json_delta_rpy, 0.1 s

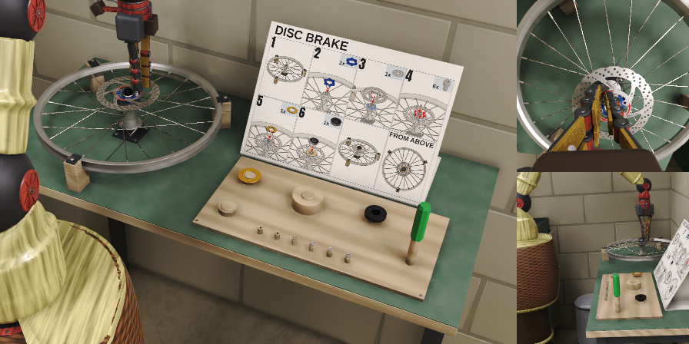R 697 -34 126, 0 0 -100, -99 10 0, 7. Base. Camera -619 -385 969, 78 4 -63, 9 -99 4

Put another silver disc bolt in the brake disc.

{"arm": {"position": {"x": 0.2, "y": 0.4, "z": -0.4}, "grip": 0.00}}
